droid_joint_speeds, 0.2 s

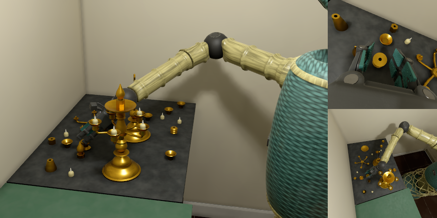R joints 96 30 69 98 49 44 68, 904 10 68, 65 28 -70, 39 -92 -1, 50. Torso joints 583. Camera 98 1031 772, 38 -83 -42, -90 -43 3

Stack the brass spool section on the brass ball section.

[-0.07, -0.06, -0.02, -0.11, -0.05, -0.06, 0.01, 0.55, 0.000]
